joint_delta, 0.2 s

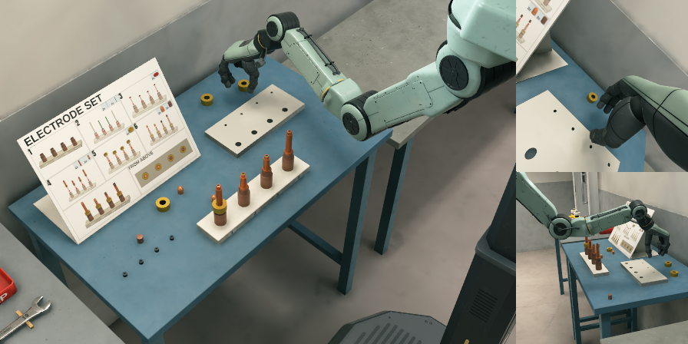R joints 16 32 74 15 -72 -24, 760 -125 99, -1 1 -100, 99 14 -1, 48, tips 19 22 149, 31 90 150, 8 90 150, -13 49 80. Torso joints 734. Base. Camera -242 1038 1402, 42 -53 -74, -78 -63 0

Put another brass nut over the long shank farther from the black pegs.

R521548391493568501499t500500500r500499499 B500500500
